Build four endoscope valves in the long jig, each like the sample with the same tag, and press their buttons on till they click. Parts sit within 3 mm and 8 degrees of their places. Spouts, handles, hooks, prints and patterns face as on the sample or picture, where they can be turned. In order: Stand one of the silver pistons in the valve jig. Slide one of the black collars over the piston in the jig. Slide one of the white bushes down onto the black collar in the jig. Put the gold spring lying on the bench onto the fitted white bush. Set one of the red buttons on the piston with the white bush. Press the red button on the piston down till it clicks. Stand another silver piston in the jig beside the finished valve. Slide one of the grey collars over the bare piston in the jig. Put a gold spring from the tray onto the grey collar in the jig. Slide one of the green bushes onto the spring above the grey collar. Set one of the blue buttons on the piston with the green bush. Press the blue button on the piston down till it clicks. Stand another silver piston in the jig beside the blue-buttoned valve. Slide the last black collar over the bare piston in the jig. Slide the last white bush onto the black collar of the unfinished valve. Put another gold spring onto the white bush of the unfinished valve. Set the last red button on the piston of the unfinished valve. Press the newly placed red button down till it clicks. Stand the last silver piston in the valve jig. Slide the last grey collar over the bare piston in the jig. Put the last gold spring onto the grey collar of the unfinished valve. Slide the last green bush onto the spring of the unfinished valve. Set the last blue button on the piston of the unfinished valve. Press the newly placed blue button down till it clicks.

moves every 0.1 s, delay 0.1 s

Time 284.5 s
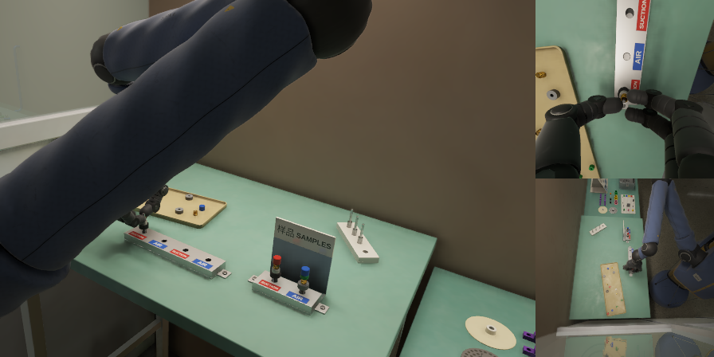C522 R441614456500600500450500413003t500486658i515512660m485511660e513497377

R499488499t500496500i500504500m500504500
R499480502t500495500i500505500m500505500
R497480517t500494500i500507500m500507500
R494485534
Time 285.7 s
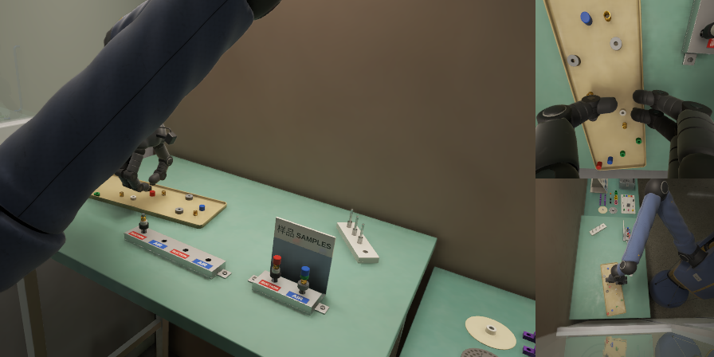C522 R433613501500600498450499414020t500477658i515521660m485520660e488492413

R497515526e496516525
R498512513e498510515
R499505504
R499500500
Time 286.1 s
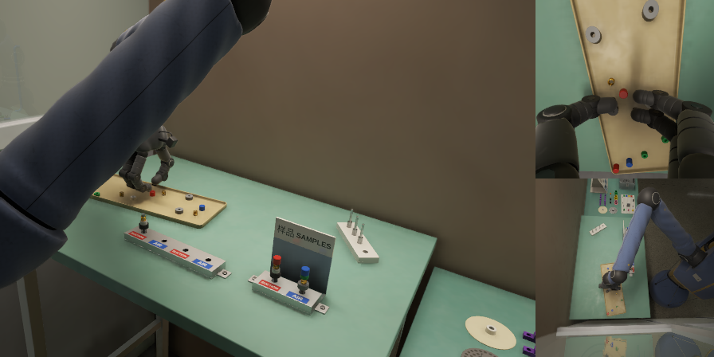C522 R432620512500600499449499414020t500477658i515521660m485520660e486496420

hold
hold
R499501499
R500504498
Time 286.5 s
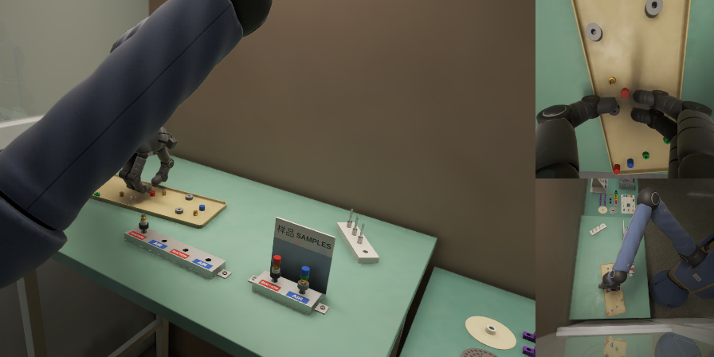C522 R431620512500600500449500414020t500477658i515521660m485520660e486496421

R500505498
R500504499
R499503499
R499502499
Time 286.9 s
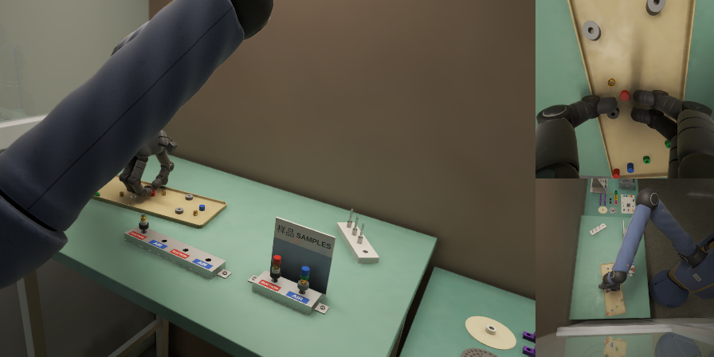C522 R432623512500600500449500414020t500477658i515521660m485520660e486498421

R500501499
R500499499
hold
hold
